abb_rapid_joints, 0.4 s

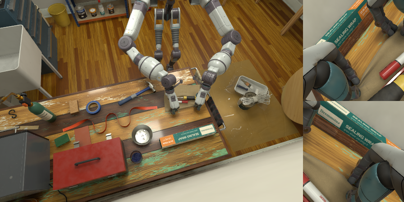R joints 96 27 -71 75 42 -60 41, 939 -74 21, 3 -1 -100, 98 18 3, 14, tips 21 37 153, 30 72 155, 6 73 154. L joints 91 32 -64 79 48 -58 26, 920 113 22, 2 0 -100, -95 33 -2, 7, tips 21 -42 154, 30 -67 155, 6 -71 155. Torso joints 387. Base. Camera 1440 -279 1192, -44 3 -90, 7 100 0
T_ROB_R: MoveAbsJ [95.7,27.2,-71.5,75.4,42.5,-59.7,40.5], vmax, fine, tool0;
T_ROB_R: g_MoveTo 14.4;
T_ROB_R: Set_thumb [21.2,37.5,153.1];
T_ROB_R: Set_index [29.6,71.7,154.9];
T_ROB_R: Set_middle [6.1,72.7,154.4];
T_ROB_L: MoveAbsJ [91.3,31.6,-64.5,78.6,48.1,-58.3,25.6], vmax, fine, tool0;
T_ROB_L: g_MoveTo 6.5;
T_ROB_L: Set_thumb [21.1,-42.1,153.8];
T_ROB_L: Set_index [29.7,-67.2,155.0];
T_ROB_L: Set_middle [5.6,-70.9,154.6];
Set_torso [386.6];
Set_base [0.0,0.0,0.0];

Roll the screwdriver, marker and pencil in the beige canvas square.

T_ROB_R: MoveAbsJ [95.7,27.1,-71.5,75.1,42.4,-59.4,40.4], vmax, fine, tool0;
T_ROB_R: g_MoveTo 0.0;
T_ROB_R: Set_thumb [21.2,44.5,153.1];
T_ROB_R: Set_index [29.6,61.1,154.1];
T_ROB_R: Set_middle [6.1,64.6,154.5];
T_ROB_L: MoveAbsJ [91.0,31.5,-64.6,78.3,47.8,-57.7,25.6], vmax, fine, tool0;
T_ROB_L: g_MoveTo 0.0;
T_ROB_L: Set_thumb [21.9,-45.0,153.7];
T_ROB_L: Set_index [29.7,-61.2,155.0];
T_ROB_L: Set_middle [5.6,-62.8,154.7];
Set_base [0.1,0.1,0.0];
